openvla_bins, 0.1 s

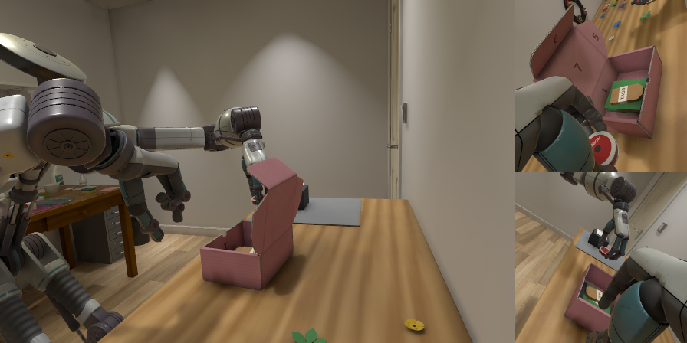R -165 91 584, 19 91 38, 41 -42 81, 21, tips 21 29 154, 23 87 155, 9 55 93. L 3 73 937, 13 98 18, -29 -14 95, 48, tips 22 -23 153, 30 -90 154, 6 -92 154. Base. Camera 351, -6 -99 -16

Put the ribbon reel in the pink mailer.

128 128 128 128 128 128 45 128 128 128 128 128 128 128 128 128 117 129 117 129 141 130 73 128 128 128 128 128 128 128 128 128 128 128 128
